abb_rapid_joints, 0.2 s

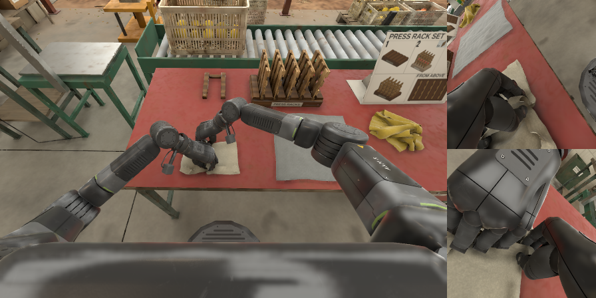R joints 61 13 -82 71 88 -52 -44, 452 68 816, 0 0 -100, -2 100 0, 0, tips 14 49 120, 17 62 126, 2 56 124, -12 54 122, -28 56 110. L joints 27 31 -44 106 66 -74 -44, 353 69 817, 0 -1 -100, -1 100 -1, 0, tips 13 -46 121, 21 -61 126, 3 -60 126, -13 -55 123, -28 -55 110. Torso joints 338. Base. Head 0 57. Camera 65 1 1416, 53 0 -85, 0 -100 0
T_ROB_R: MoveAbsJ [61.2,13.4,-81.7,71.2,87.5,-52.3,-44.0], vmax, fine, tool0;
T_ROB_R: g_MoveTo 0.0;
T_ROB_R: Set_thumb [14.1,48.9,119.7];
T_ROB_R: Set_index [16.6,62.1,125.7];
T_ROB_R: Set_middle [2.3,56.3,124.3];
T_ROB_R: Set_ring [-12.3,54.2,121.8];
T_ROB_R: Set_little [-28.0,56.4,109.6];
T_ROB_L: MoveAbsJ [26.5,31.4,-43.8,105.6,66.1,-73.8,-43.9], vmax, fine, tool0;
T_ROB_L: g_MoveTo 0.0;
T_ROB_L: Set_thumb [13.1,-45.5,120.7];
T_ROB_L: Set_index [20.7,-60.5,125.8];
T_ROB_L: Set_middle [3.1,-60.2,125.6];
T_ROB_L: Set_ring [-12.6,-54.8,122.5];
T_ROB_L: Set_little [-27.9,-55.3,109.7];
Set_torso [338.4];
Set_base [0.0,0.0,0.0];
Set_head [0.1,57.4];

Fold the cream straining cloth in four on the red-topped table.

T_ROB_R: MoveAbsJ [61.9,13.8,-81.6,72.2,87.1,-52.9,-42.8], vmax, fine, tool0;
T_ROB_R: Set_thumb [20.4,78.9,100.7];
T_ROB_R: Set_index [19.6,35.6,114.1];
T_ROB_R: Set_middle [4.5,46.7,119.9];
T_ROB_R: Set_ring [-12.4,53.5,121.8];
T_ROB_R: Set_little [-27.9,56.4,109.6];
T_ROB_L: MoveAbsJ [27.1,31.6,-43.8,106.9,66.2,-74.9,-42.6], vmax, fine, tool0;
T_ROB_L: Set_thumb [20.6,-76.6,101.3];
T_ROB_L: Set_index [19.5,-34.7,114.1];
T_ROB_L: Set_middle [5.0,-46.4,119.4];
T_ROB_L: Set_ring [-12.2,-52.7,121.8];
T_ROB_L: Set_little [-28.0,-55.8,109.6];
Set_base [0.1,0.0,0.0];
Set_head [0.2,57.3];
